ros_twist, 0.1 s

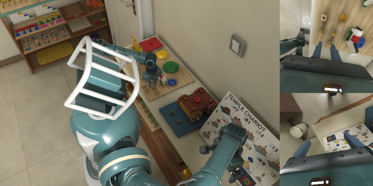R 392 -277 345, 0 0 -100, 0 100 0, 110. L 348 416 84, 0 1 -100, 99 16 0, 28. Base. Camera 60 -592 1238, 13 64 -76, 95 -30 -9

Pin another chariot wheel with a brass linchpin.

right_twist: {linear: {x: 0.000, y: 0.000, z: 0.000}, angular: {x: 0.00, y: 0.00, z: 0.00}}
right_gripper: {position: 0.110}
left_twist: {linear: {x: -0.078, y: 0.079, z: -0.033}, angular: {x: 0.00, y: 0.00, z: 0.00}}
left_gripper: {position: 0.028}
cmd_vel: {linear: {x: 0.000, y: 0.000}, angular: {z: 0.00}}
